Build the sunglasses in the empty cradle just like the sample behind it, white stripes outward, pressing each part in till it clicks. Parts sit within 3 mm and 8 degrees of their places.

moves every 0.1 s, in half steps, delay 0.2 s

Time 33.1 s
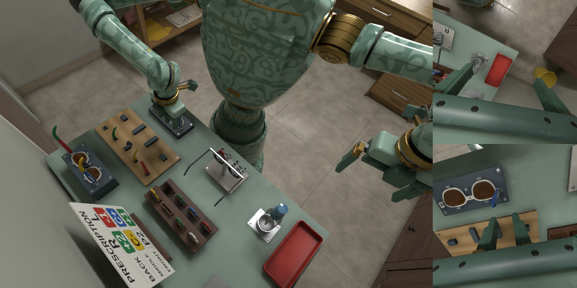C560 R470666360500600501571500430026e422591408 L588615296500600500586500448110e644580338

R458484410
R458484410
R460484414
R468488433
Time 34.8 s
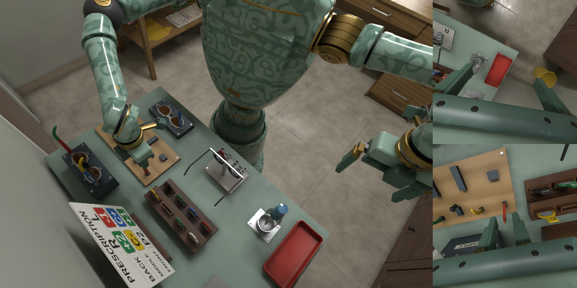C560 R454666328500600501571500430026e435595394 L588615296500600500586500448110e644580338

R500514500499500502500
R502504501
hold
R499498502500500500474
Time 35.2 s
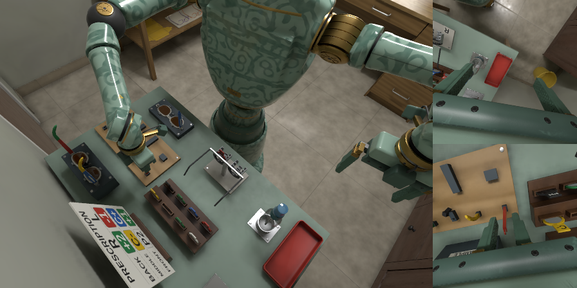C560 R454672328500600501572501430026e435597394 L588615296500600500586500448110e644580338

hold
hold
hold
R500498500
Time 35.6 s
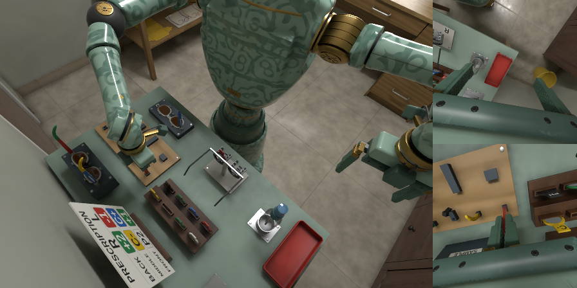C560 R454672328500600501572501430004e435597394 L588615296500600500586500448110e644580338

R500486500
R501474506
R499472527
R500478553
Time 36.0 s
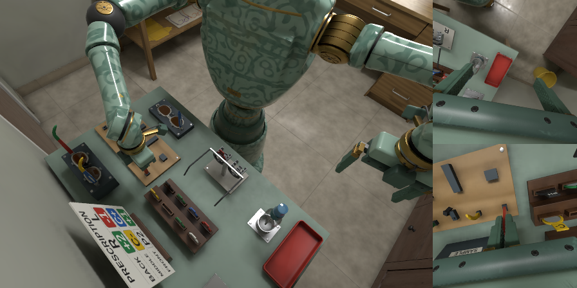C560 R454669328500600501572501430004e434595394 L588615296500600500586500448110e644580338

R498486582
R499492600
R501496608
R499498610
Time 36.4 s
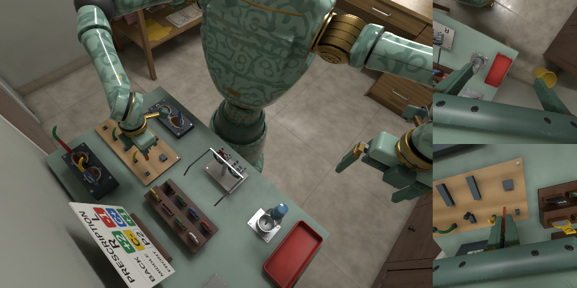C560 R454666341499600500572500430004e427592402 L588615296500600500586500448110e644580338

R499498610
R499498610
R497498610
R497498610
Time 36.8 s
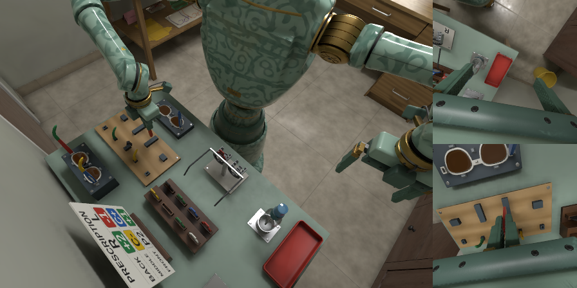C560 R454665366500600500572500430004e414589422 L588615296499600500586500448110e644580338

R499498607
R500500603
R500500583
R501498558
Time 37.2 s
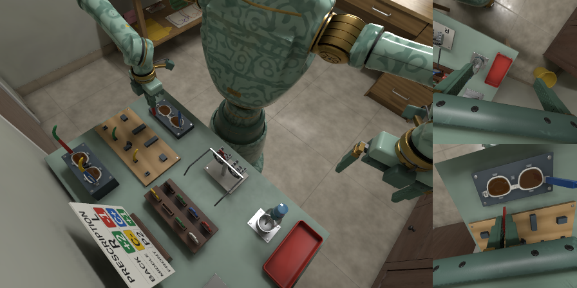C560 R454665389500600500572500430004e409589441 L588615296499600500586500448110e644580338

R500500530
R500500510
hold
hold
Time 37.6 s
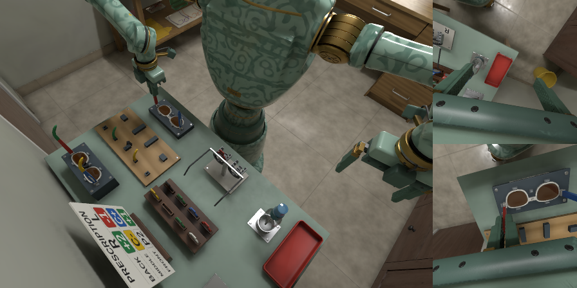C560 R454665397500600501572501430004e408589448 L588615296500600500586500448110e644580338

R503500502
R504502501
R504506501
R502506501
R500506503
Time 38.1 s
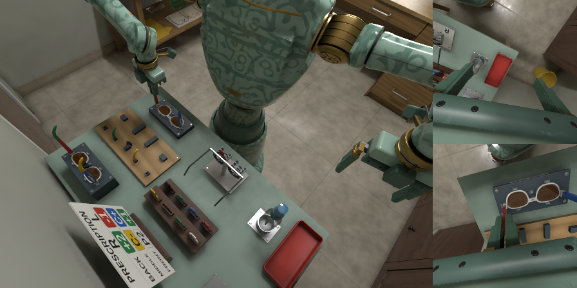C560 R454665397500600501572501430004e408590447 L588615296500600500586500448110e644580338

R500506500
R500508500
R500510500
R499516502
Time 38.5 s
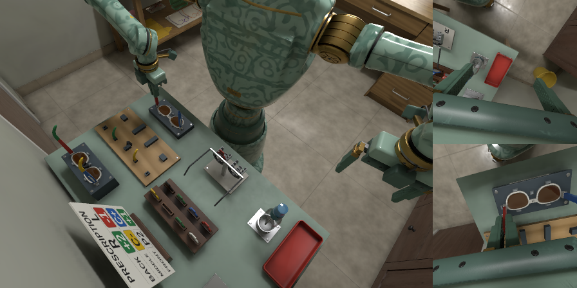C560 R454667397500600501572501430004e408590447 L588615296500600500586500448110e644580338

R498522503
R498524503
hold
hold
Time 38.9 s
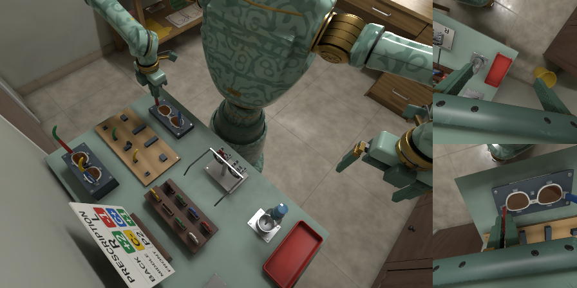C560 R454668397499600500572500430004e408591447 L588615296499600499586500448110e644580338

hold
R499512502500500500500
R499504502
R500500500
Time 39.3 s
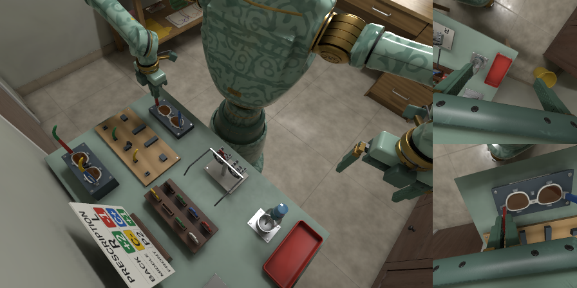C560 R454668397499600500572500430004e408591447 L588615296499600500586500448110e644581338

R500500500500500500522
hold
hold
hold
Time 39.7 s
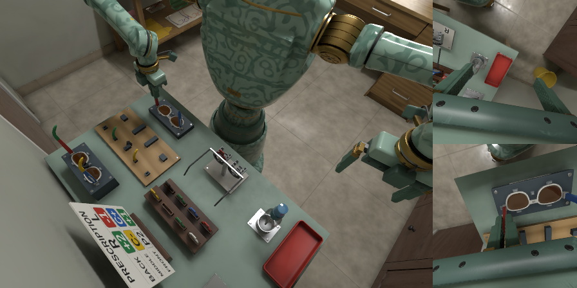C560 R454668397500600500572500430027e408591447 L588615296500600500586500448110e644580338

R498498499
R490496490
R477496477
R461498458499500502500
R446500442
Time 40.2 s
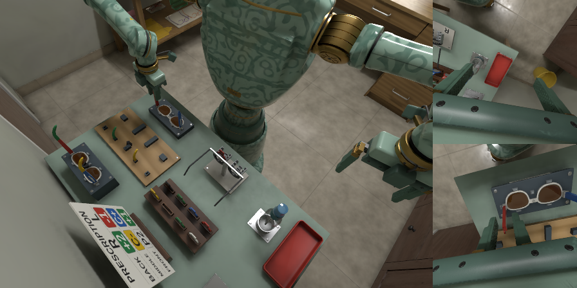C560 R453668396500600500572500430026e408591447 L588615296500600500586500448110e644580338

R440504434
R436506432499500502500
R436506429
R436506429
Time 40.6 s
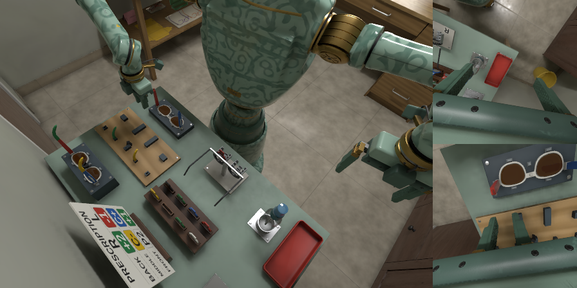C560 R441668382499600500572500430026e408590441 L588615296500600500586500448110e644580338

R438506430498500503500
R441506435
R453506449
R468504466
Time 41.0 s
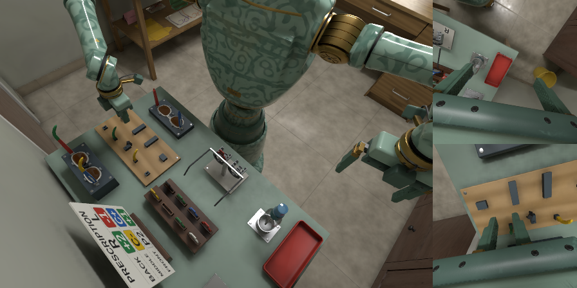C560 R428670367498600499572501430026e410591432 L588615296500600500586500448110e644580338

R485502484
hold
hold
hold
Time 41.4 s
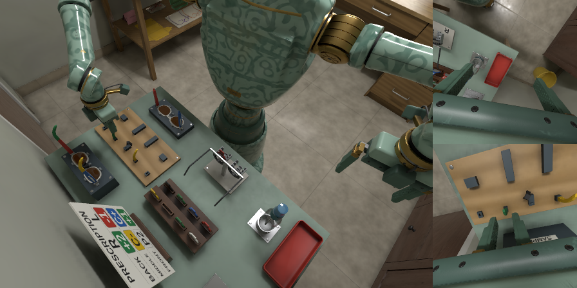C560 R422670361498600499572501430026e411592429 L588615296500600500586500448110e644580338

hold
R500498500
R500506500
R502520501
R502536501
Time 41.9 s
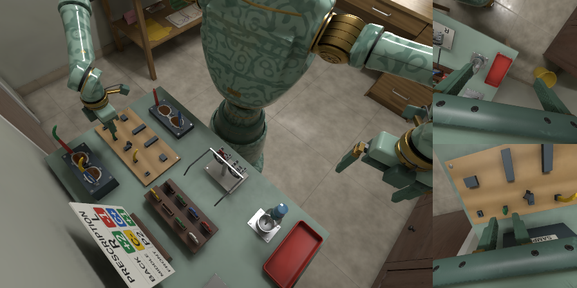C560 R422670361498600499572501430026e411592428 L588615296500600500586500448110e644580338

R501550498
R500552500
R500540500497498500500
R500522500
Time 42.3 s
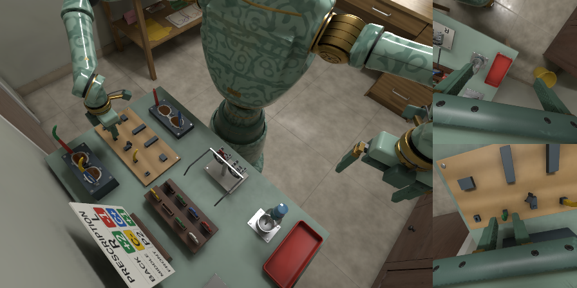C560 R422679361498600499572501430026e412597426 L588615296500600500586500448110e644580338

R500508500
hold
R502500501
R502500501500500500474
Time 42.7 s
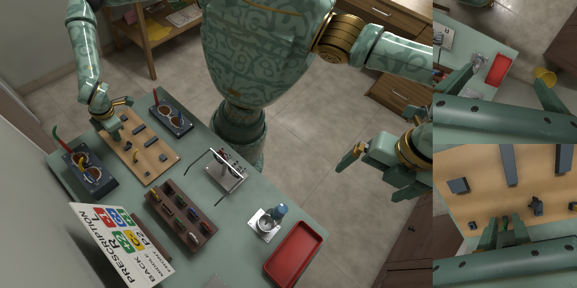C560 R422684360498600498572500431026e412599426 L588615296500600500586500448110e644580338

hold
hold
hold
R500490500
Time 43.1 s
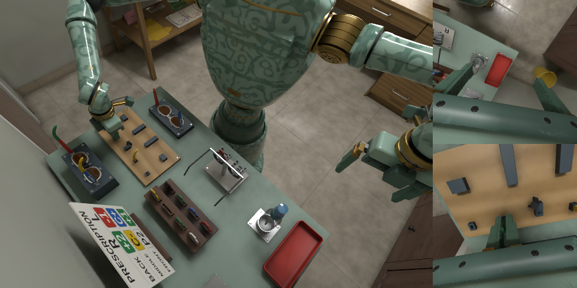C560 R422684361498600498572500431006e412599426 L588615296500600500586500448110e644580338

R500478500
R505464506
R515456516
R529452535501502498500
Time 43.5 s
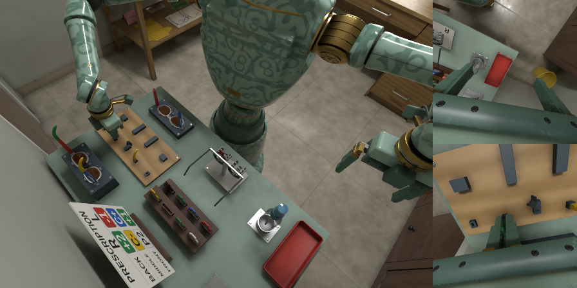C560 R422681361498600498572500431006e412598427 L588615296500600500586500448110e644580338

R549452555
R561454569
R564454574504500498500
R566454575
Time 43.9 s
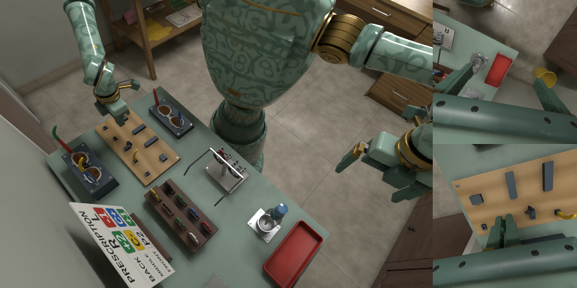C560 R432669371498600498572500430006e409591436 L588615296500600500586500448110e644580338

R568456576
R568456576502500497500
R566456572
R556468562504500498500
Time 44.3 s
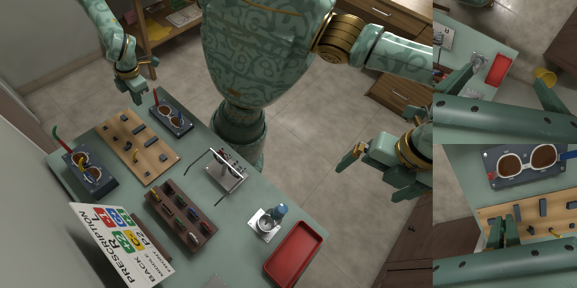C560 R446660387499600499572500430006e408587446 L588615296500600500586500448110e644580338

R541486546
R523498525
R510500510
hold
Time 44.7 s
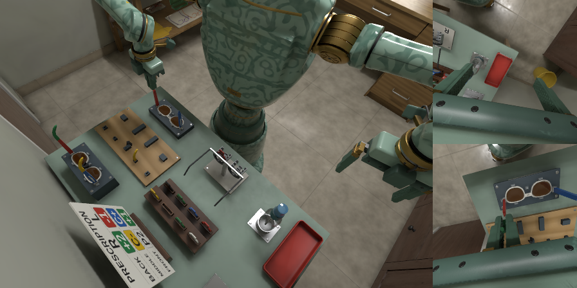C560 R455656397499600500572501430006e408586449 L588615296500600500586500448110e644580338

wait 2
R500500503
R500502503497500500500
R502506501
R502508501
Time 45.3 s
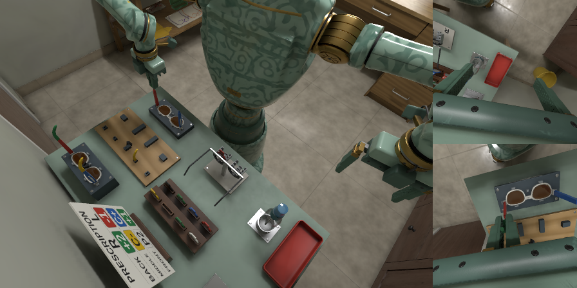C560 R455656397500600500572501430006e408586450 L588615296500600500586500448110e644580338

R502508501
R500508500
R499510502
R499514502
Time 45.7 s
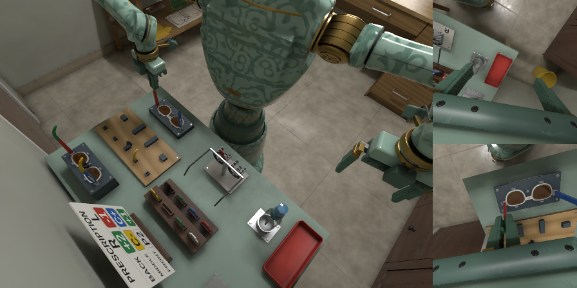C560 R455658397499600499572500430006e408587449 L588615296500600500586500448110e644580338

R499522502
R498528503
R498524503
hold
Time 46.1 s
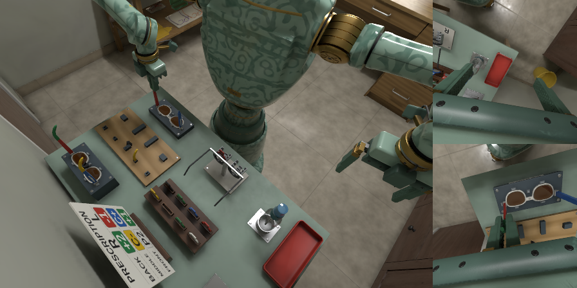C560 R455660397499600499572500430006e408589449 L588615296499600500586500448110e644580338

hold
R499512502
R499502502500500500500
R500500500
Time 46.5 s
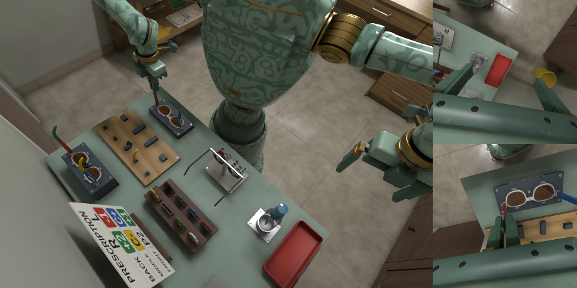C560 R455660397499600499572500430006e408589449 L588615296499600500586500448110e644581338

R500500500499500502520
hold
hold
hold
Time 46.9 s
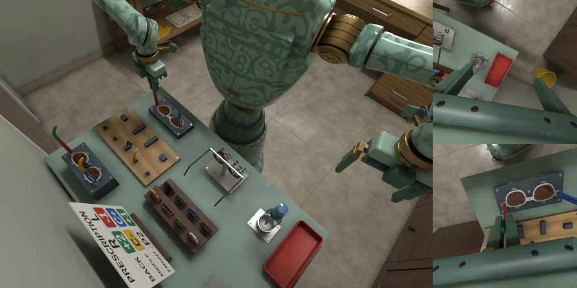C560 R455660397499600498572500430020e408589449 L588615296500600500586500448110e644580338

R498498499
R490496490e500492500
R479496474e502490491
R477502447e502490471
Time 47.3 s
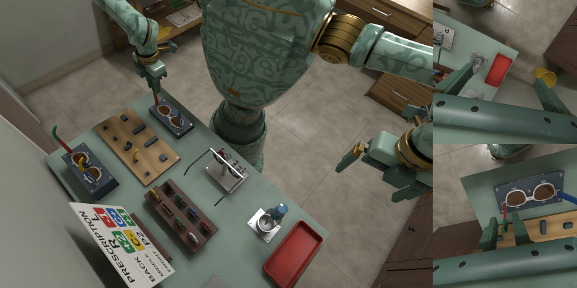C560 R454660396498600498572500430026e408588449 L588615296500600500586500448110e644580338

R478510423
R482516411
R486520406
R488520403
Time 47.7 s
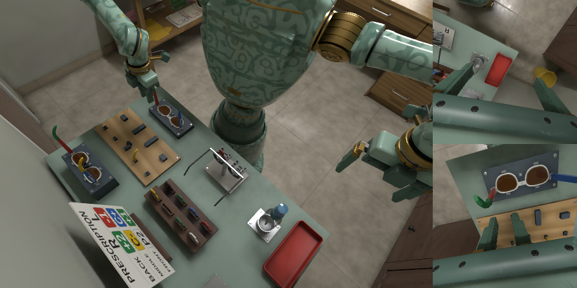C560 R449662382499600499572500430026e409587438 L588615296500600499586500448110e644580338

R488520403
R488520403
R490520404
R489520406
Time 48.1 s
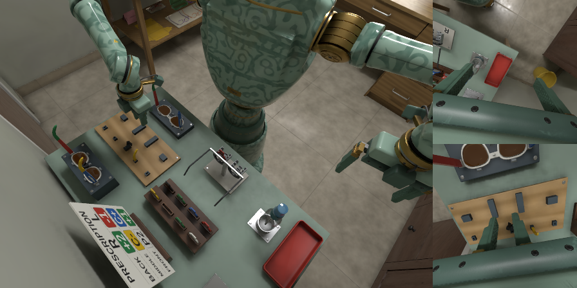C560 R447666361499600499572500430026e414590422 L588615296500600499586500448110e644580338

R489518412
R492514431
R493508452
R498504476
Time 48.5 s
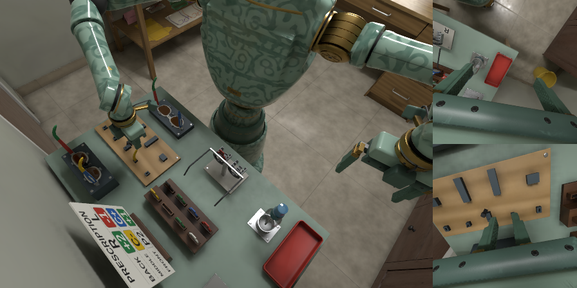C560 R444670343499600499572500430026e422593408 L588615296500600500586500448110e644580338

hold
R500500500
hold
R499502502
R499512502499500502500
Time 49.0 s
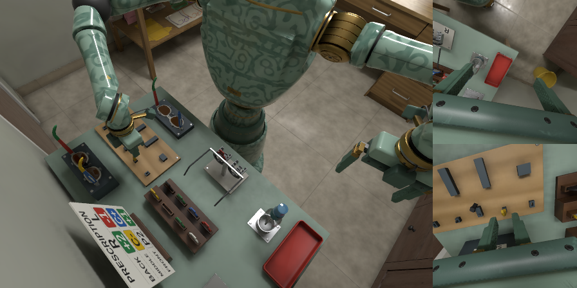C560 R444671340499600499572500430026e424594406 L588615296500600500586500448110e644580338

R499526502
R500542500
R498552499
R497546500
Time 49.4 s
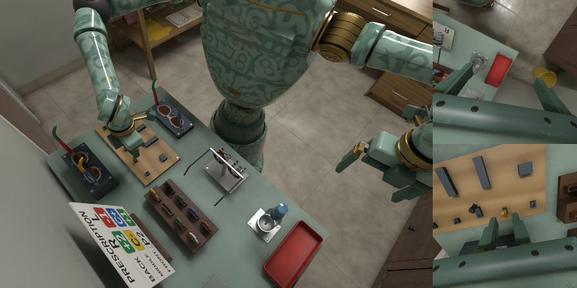C560 R444673340498600498572500430026e424596406 L588615296500600500586500448110e644580338

R499530502499500502500
R500514500
R500504500
hold
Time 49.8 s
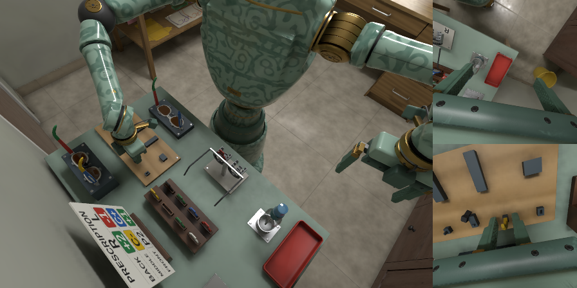C560 R443683340497600498572500430026e425602405 L588615296500600500586500448110e644580338

R500500503500500500474
R502498501
hold
hold
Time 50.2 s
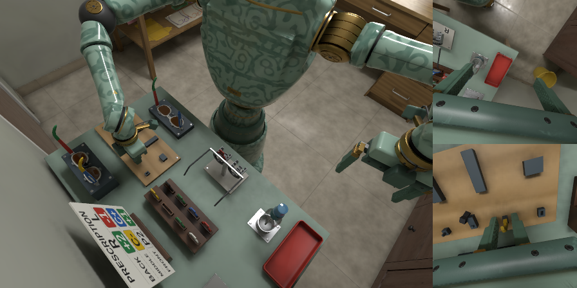C560 R443684340497600498572500430006e425602405 L588615296500600500586500448110e644580338

R499496502
R499486502
R502472501
R510460510
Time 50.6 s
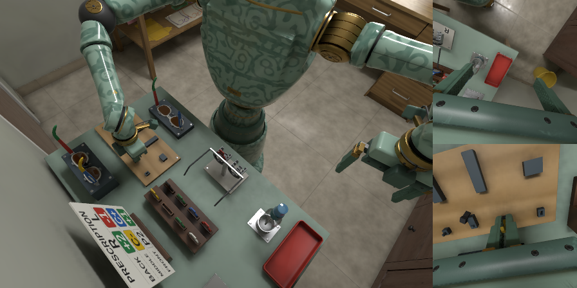C560 R443682340497600498572500430006e425601405 L588615296500600500586500448110e644580338

R523454523
R544452541501500498500
R561452559502500497500
R569452568
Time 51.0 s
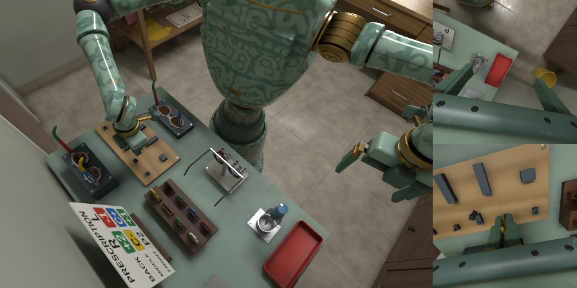C560 R448673344497600498572500430006e422595408 L588615296500600500586500448110e644580338

R574454568502500497500
R575456570
R574456571504500498500
R572458570505500496500
